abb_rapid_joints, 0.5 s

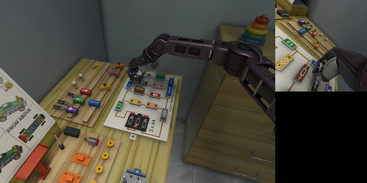R joints 85 67 -90 68 97 -48 -11, 573 -431 83, 1 0 -100, 99 17 1, 27, tips 13 11 104, 12 65 105, 5 38 53, -9 35 47, -18 35 43. Torso joints 568. Base. Camera 314 97 568, 30 -65 -70, -90 -44 2
MoveAbsJ [85.1,66.7,-90.5,67.9,96.8,-47.8,-11.4], vmax, fine, tool0;
g_MoveTo 27.4;
Set_thumb [12.9,11.2,104.3];
Set_index [12.3,64.8,105.4];
Set_middle [5.4,37.6,52.9];
Set_ring [-8.8,35.4,47.3];
Set_little [-18.3,35.0,42.6];
Set_torso [567.8];
Set_base [0.0,0.0,0.0];

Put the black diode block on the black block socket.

MoveAbsJ [82.1,68.2,-92.1,60.4,106.6,-45.3,-24.6], vmax, fine, tool0;
g_MoveTo 12.5;
Set_thumb [13.7,24.5,102.6];
Set_index [13.7,51.7,103.5];
Set_middle [5.4,37.7,52.8];
Set_ring [-9.0,35.6,47.2];
Set_little [-18.0,35.1,42.5];
Set_base [0.0,0.1,0.0];
